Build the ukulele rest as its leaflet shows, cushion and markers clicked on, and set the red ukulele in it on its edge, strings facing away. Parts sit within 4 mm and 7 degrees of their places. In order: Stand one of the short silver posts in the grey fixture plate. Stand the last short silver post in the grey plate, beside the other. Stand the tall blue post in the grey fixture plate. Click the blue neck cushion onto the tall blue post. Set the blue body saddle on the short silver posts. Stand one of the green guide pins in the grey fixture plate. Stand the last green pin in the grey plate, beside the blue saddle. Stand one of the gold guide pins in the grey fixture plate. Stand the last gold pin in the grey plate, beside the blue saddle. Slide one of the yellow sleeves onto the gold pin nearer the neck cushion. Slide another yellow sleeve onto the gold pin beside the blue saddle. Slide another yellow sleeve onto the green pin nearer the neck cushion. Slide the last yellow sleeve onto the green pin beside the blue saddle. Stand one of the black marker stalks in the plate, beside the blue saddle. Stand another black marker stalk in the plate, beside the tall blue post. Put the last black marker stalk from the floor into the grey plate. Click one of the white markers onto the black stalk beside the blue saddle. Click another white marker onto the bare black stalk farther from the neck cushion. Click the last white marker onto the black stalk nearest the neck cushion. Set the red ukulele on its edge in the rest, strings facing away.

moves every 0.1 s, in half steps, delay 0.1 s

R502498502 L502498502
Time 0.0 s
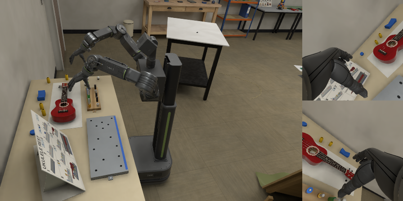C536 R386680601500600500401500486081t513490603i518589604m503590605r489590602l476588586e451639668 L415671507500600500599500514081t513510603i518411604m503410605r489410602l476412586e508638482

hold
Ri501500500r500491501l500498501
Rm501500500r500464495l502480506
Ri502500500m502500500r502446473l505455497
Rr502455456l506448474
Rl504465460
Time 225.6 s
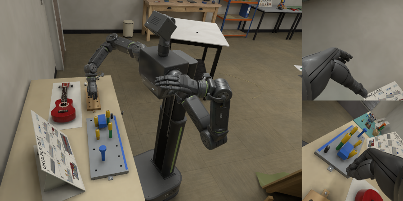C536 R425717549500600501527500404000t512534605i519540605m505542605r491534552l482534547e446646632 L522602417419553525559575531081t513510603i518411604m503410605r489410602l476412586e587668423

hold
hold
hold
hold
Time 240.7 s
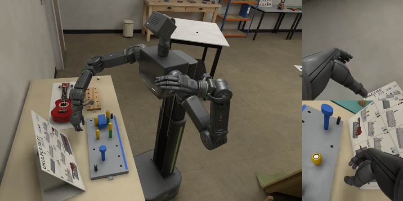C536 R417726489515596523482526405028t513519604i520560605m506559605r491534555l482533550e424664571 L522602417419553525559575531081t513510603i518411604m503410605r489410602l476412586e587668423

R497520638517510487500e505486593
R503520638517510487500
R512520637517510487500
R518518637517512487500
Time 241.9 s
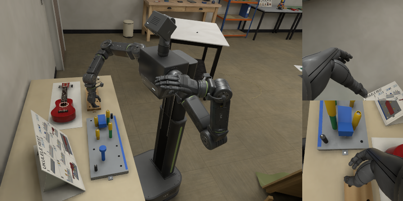C536 R429734559539581543472555421028t513519604i520560605m506559605r491534555l482533550e438655621 L522602417419553525559575531081t513510603i518411604m503410605r489410602l476412586e587668423

R563504624515512489500
R566504621517512489500
R569502619516510491500
R571500617516510491500
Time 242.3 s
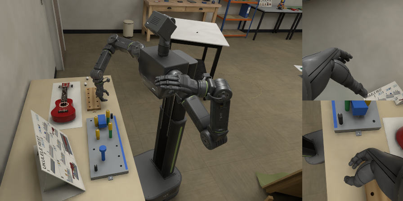C536 R440734580547575547470563429028t513519604i520560605m506559605r491534555l482533550e448648634 L522602417419553525559575531081t513510603i518411604m503410605r489410602l476412586e587668423

R573498616514510491500
R575496616514510491500e570448544
R576494614514508493500
R579492611516508493500
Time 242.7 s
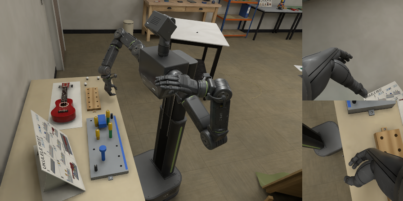C536 R453734601553568550469571436028t513519604i520560605m506559605r491534555l482533550e460638642 L522602417419553525559575531081t513510603i518411604m503410605r489410602l476412586e587668423

R581492609516508493500
R581490609515508495500
R579488609513508495500
R581486607513506497500e560444507
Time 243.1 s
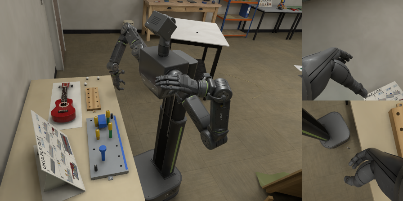C536 R467732621558562553469577444028t513519604i520560605m506559605r491534555l482533550e472628647 L522602417419553525559575531081t513510603i518411604m503410605r489410602l476412586e587668423

R581484607515506497500e555450502
R582482605515506497500e553450499
R580480603515506497500e546452496
R577478600515504499500e542456493
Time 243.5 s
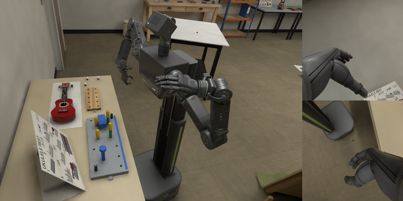C536 R482729640561556556468582452028t513519604i520560605m506559605r491534556l482533550e482619647 L522602417419553525559575531081t513510603i518411604m503410605r489410602l476412586e587668423

R569480588515504499500e536464493
R557482576512502501500
R543486556510502500500
R529488539506500501500
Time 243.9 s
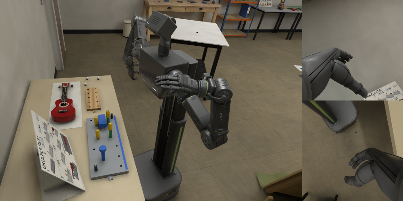C536 R493726655562552558467585459028t513519604i520560605m506559605r491534555l482533550e488612646 L523602417419553525559575531081t513510603i518411604m503410605r489410602l476412586e587668423

R516492522
hold
hold
hold
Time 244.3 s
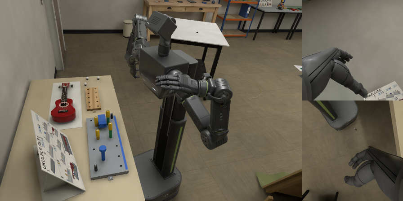C536 R496724659562551559467586461028t513519604i520560605m506559605r491534555l482533550e490610645 L522602417419553525559575531081t513510603i518411604m503410605r489410602l476412586e587668423

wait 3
R498502498
hold
R498502498
hold
hold
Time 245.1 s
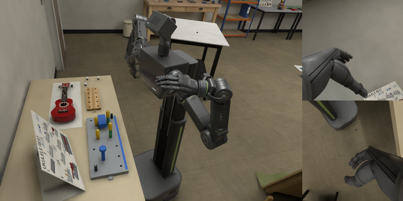C536 R496725659562551559467586461028t513519604i520560605m506559605r491534556l482533550e490610646 L522602417419553525559575531081t513510603i518411604m503410605r489410602l476412586e587668423

hold
B495499499
B486498497
B474496494
B463495492
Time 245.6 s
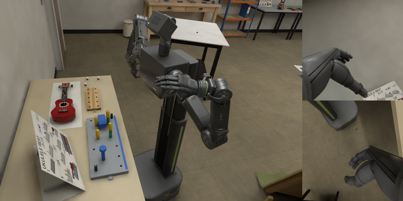C536 R499725661563551559467586462028t513519604i520560605m506559605r491534555l482533550e492610648 L523602419420554526559574531081t513510603i518411604m503410605r489410602l476412586e589668425

B454494490
B447493488
B441492486
B438492486
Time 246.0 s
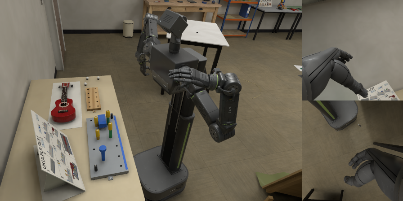C536 R520725676564551557465586462028t513519604i520560605m506559605r491534555l482533550e511610661 L537602434420553528560575529081t513510603i518411604m503410605r489410602l476412586e600668435

B438492486
B441492487
B445492488
B452493489
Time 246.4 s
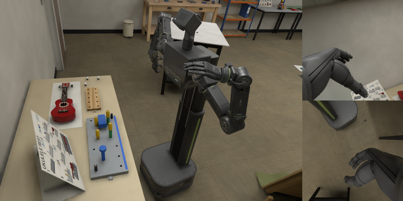C536 R547725693566551554463586464028t513519604i520560605m506559605r491534555l482533550e536610678 L554601451421553531561575526081t513510603i518411604m503410605r489410602l476412586e617668449

B461494491
B471496493
B483498496
hold
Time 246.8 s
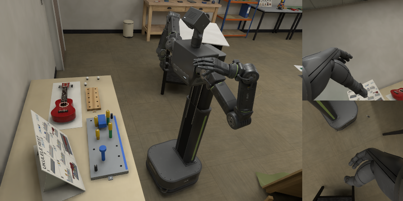C536 R563725703568551553462586465028t513519604i520560605m506559605r491534556l482533550e554610690 L564601461422553533562575525081t513510603i518411604m503410605r489410602l476412586e628668458

hold
hold
hold
hold
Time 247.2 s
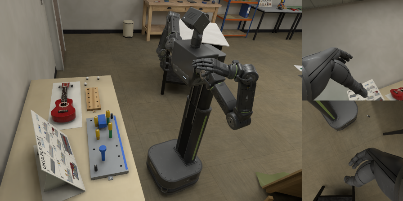C536 R562725702568551553463586465028t513519604i520560605m506559605r491534556l482533550e555610690 L563602459422553533562575525081t513510603i518411604m503410605r489410602l476412586e629668459

hold
hold
hold
hold
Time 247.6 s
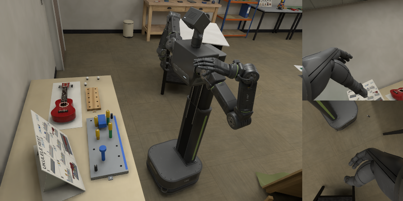C536 R563725703568551553463586465028t513519604i520560605m506559605r491534555l482533550e555610690 L564602460422553533562575525081t513510603i518411604m503410605r489410602l476412586e629668459

hold
hold
hold
R500502500 L500502500
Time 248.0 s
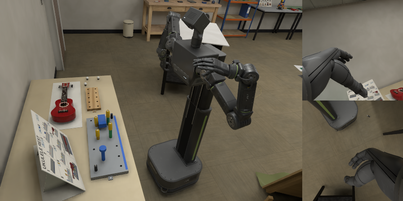C536 R563725703568551553463586465028t513519604i520560605m506559605r491534555l482533550e555610690 L564602460422553533562575525081t513510603i518411604m503410605r489410602l476412586e629668459

R500506500e500508500 L500508500e500508500
R500514500e500514500 L500514500e500514500
R500522500e500524500 L500522500e500522500
R500530500e500530500 L500530500e500530500
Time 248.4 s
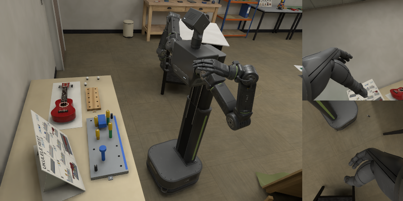C536 R563726703568551553463586465028t513519604i520560605m506559605r491534555l482533550e555611690 L564603460422553533562575525081t513510603i518411604m503410605r489410602l476412586e629670459

R500538500e500538500 L500538500e500538500
R500546500e500546500 L500546500e500546500
R500552500e498552502 L500552500e500552500
R500560500e497558503 L500558500e500558502
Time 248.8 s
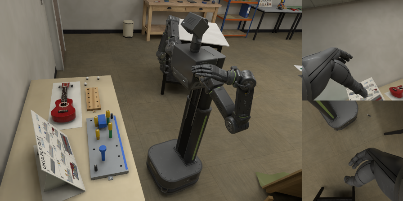C536 R563734703568551553463586465028t513519604i520560605m506559605r491534556l482533550e555618691 L564611460422553533562575525081t513510603i518411604m503410605r489410602l476412586e629676459

R500560500e497560503 L500560500e499560504
R500554500e498554502 L500554500e500554502
R500552500e498552500 L500552500e500552502
R500550500e500550500 L500550500e500550500
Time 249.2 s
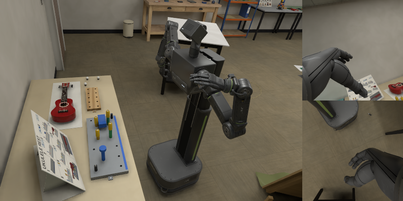C536 R563744703568551553463586465028t513519604i520560605m506559605r491534556l482533550e555628691 L564621460422553533562575525081t513510603i518411604m503410605r489410602l476412586e629686459

R500550500e500550500 L500550500e500550500
R500546500e502548498 L500548500e500548498
R500552500e500552500 L500552500e500552500
R500550500e500552500 L500550500e500550500
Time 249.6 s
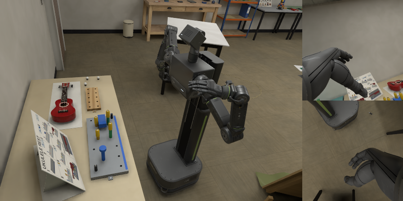C536 R563753703568551553463586465028t513519604i520560605m506559605r491534555l482533550e555637691 L564630460422553533562575525081t513510603i518411604m503410605r489410602l476412586e629695459

R500550500e500550500 L500548500e500548500
R500550502e500550500 L500550500e500550500
R500550500e500550500 L500550500e500550500
R500548500e500550500 L500550500e500550500
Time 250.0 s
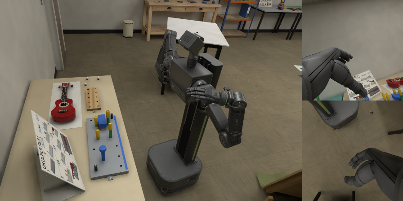C536 R563762703568551553463586465028t513519604i520560605m506559605r491534555l482533550e555646691 L564639460422553533562575525081t513510603i518411604m503410605r489410602l476412586e629704459

R500548500e500548500 L500548500e500548500
R500548500e500548500 L500548500e500548500
R500548500e500548500 L500548500e500548500
R500548500e500548500 L500548500e500548500
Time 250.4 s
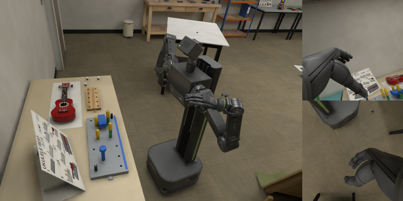C536 R563771703568551553463586465028t513519604i520560605m506559605r491534556l482533550e555655691 L564647460422553533562575525081t513510603i518411604m503410605r489410602l476412586e629713460

R500548500e500548500 L500548500e500548500
R500548500e500548500 L500548500e500548500
R500548500e500548500 L500548500e500548500
R500548500e500548500 L500548500e500548500
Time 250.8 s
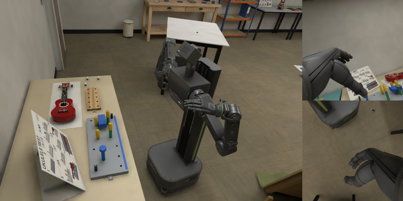C536 R563779703568551553463586465028t513519604i520560605m506559605r491534556l482533550e555663691 L564656460422553533562575525081t513510603i518411604m503410605r489410602l476412586e629721460

R500548500e500548500 L500548500e500548500
R500548500e500548500 L500548500e500548500
R500548500e500548500 L498546500e500548498
R500550500e500550500 L498550500e500550500
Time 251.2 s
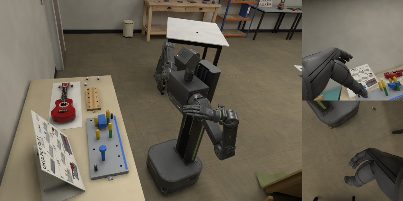C536 R563788703568551553463586465028t513519604i520560605m506559605r491534555l482533550e555672691 L564665460422553533562575525081t513510603i518411604m503410605r489410602l476412586e629730460

R500548500e502548500 L500548500e500548500
R500546500e500546500 L500546500e500548500
R500544500e500544498 L500544500e500544498
R498550500e500550500 L500550500e500550500
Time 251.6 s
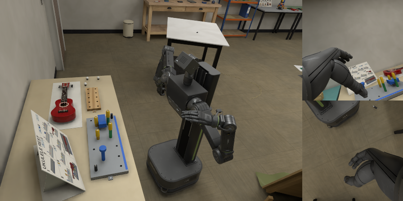C536 R563796703568551553463586465028t513519604i520560605m506559605r491534555l482533550e555680691 L564673460422553533562575525081t513510603i518411604m503410605r489410602l476412586e629738460

R498550500e500552500 L500550500e500552500
R500550500e500550500 L500550500e500550500
R500550500e500550500 L500550502e500550500
R500550500e500550500 L500550500e500550500
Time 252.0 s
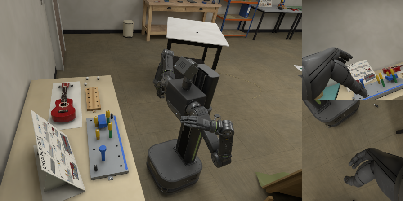C536 R563805703568551553463586465028t513519604i520560605m506559605r491534555l482533550e555689691 L564682460422553533562575525081t513510603i518411604m503410605r489410602l476412586e629747459

R500548500e502550500 L500548500e500550500
R500546500e502546498 L500546500e500546500
R500548500e500548500 L500548500e500548500
R500550500e500550500 L500550500e500550500
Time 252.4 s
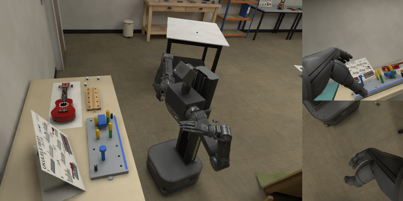C536 R563814703568551553463586465028t513519604i520560605m506559605r491534556l482533550e555698691 L564690460422553533562575525081t513510603i518411604m503410605r489410602l476412586e629756459

R500548500e500548498 L500548500e500548498
R500542500e505542495 L500542500e501542496
R500534500e505536495 L500534500e501534494
R502526500e505528497 L500526500e501526496
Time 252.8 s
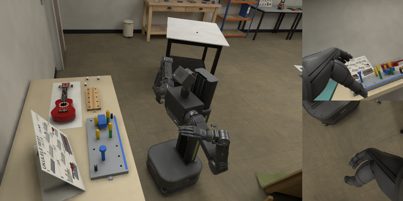C536 R563822703568551553463586465028t513519604i520560605m506559605r491534555l482533550e555706691 L564699460422553533562575525081t513510603i518411604m503410605r489410602l476412586e629764459

R500518500e498520500 L500518500
R500512500e498512502
Re500506502 L500506500
hold
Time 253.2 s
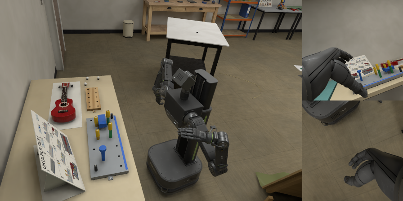C536 R563825703568551553463586465028t513519604i520560605m506559605r491534555l482533550e555710690 L564701460422553533562575525081t513510603i518411604m503410605r489410602l476412586e629768459

hold
R500500500
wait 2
R500502500 L500502500
R500508500e500508500 L500508500e500508500
R500518500e500518500 L500516500e500516500
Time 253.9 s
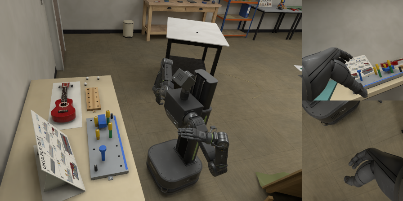C536 R563825703568551553463586465028t513519604i520560605m506559605r491534556l482533550e555710690 L564702460422553533562575525081t513510603i518411604m503410605r489410602l476412586e629768459

R500526500e500526500 L500526500e500526498
R500534500e500534500 L500534500e500534500
R500542500e498542500 L500542500e500544500
R500550500e498550502 L500550502e500552502
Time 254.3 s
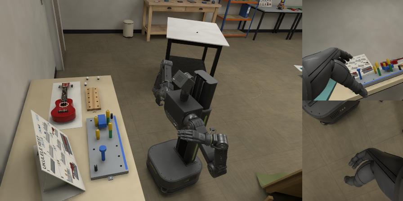C536 R563829703568551553463586465028t513519604i520560605m506559605r491534555l482533550e555714690 L564706460422553533562575525081t513510603i518411604m503410605r489410602l476412586e629772459

R500558500e495558503 L500558502e499558504
R500558500e497558503 L500558500e499558504
R500556500e498556502 L500556500e500556502
R500554502e500554500 L500554500e500554500
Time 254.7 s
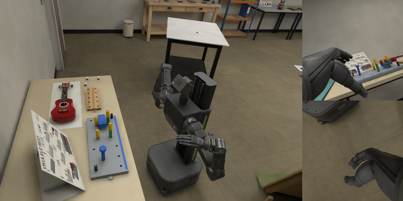C536 R563839703568551553463586465028t513519604i520560605m506559605r491534555l482533550e555724691 L564715460422553533562575525081t513510603i518411604m503410605r489410602l476412586e629782459

R500552500e500552500 L500552500e500552500
R500550500e500552500 L500552500e500550500
R500550500e500550500 L500552500e500552500
R500552500e500554500 L500552500e500554500
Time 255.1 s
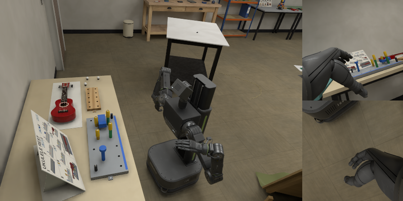C536 R563848703568551553463586465028t513519604i520560605m506559605r491534555l482533550e555733691 L564725460422553533562575525081t513510603i518411604m503410605r489410602l476412586e629791459

R500552500e500552500 L500550500e500550498
R500552500e500552500 L500550500e500550500
R500550500e500550500 L500550500e500550500
R500548500e500550500 L500550500e500550500
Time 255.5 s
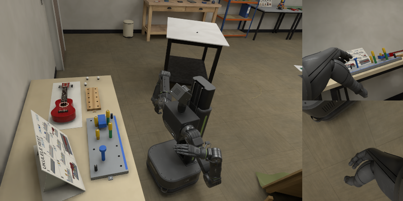C536 R563857703568551553463586465028t513519604i520560605m506559605r491534555l482533550e555742691 L564734460422553533562575525081t513510603i518411604m503410605r489410602l476412586e629801459

R500548500e500548500 L500548500e500548500
R500548500e500548500 L500548500e500548500
R500548500e500548500 L500548500e500548500
R500548500e500548500 L500548500e500548500
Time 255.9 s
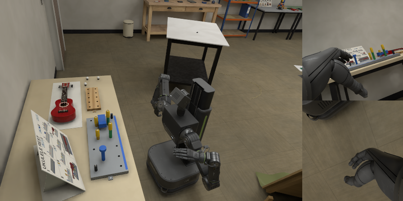C536 R563866703568551553463586465028t513519604i520560605m506559605r491534556l482533550e555751691 L564743460422553533562575525081t513510603i518411604m503410605r489410602l476412586e629809459

R500548500e500548500 L500548500e500548500
R500548500e500548500 L500546500e500548500
R500548500e500548500 L500546500e500548500
R500546500e500546500 L500546500e500546500
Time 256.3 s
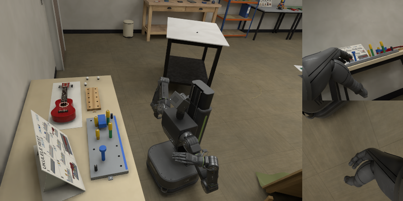C536 R563875703568551553463586465028t513519604i520560605m506559605r491534556l482533550e555760691 L564751460422553533562575525081t513510603i518411604m503410605r489410602l476412586e629818459

R500546500e500546500 L500546500e500546500
R500544500e500546500 L500546500e500546500
R500544500e502546500 L500546500e500546500
R500544500e502544498 L500544500e500544500
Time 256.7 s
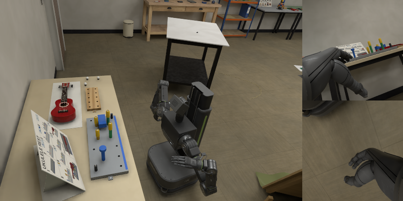C536 R563883703568551553463586465028t513519604i520560605m506559605r491534555l482533550e555768691 L564760460422553533562575525081t513510603i518411604m503410605r489410602l476412586e629826459

R500546500e500546500 L500546500e500546500
R500548500e498548500 L500548500e500548500
R500548500e500548500 L500548500e500548500
R500550500e500550500 L500548500e500548500
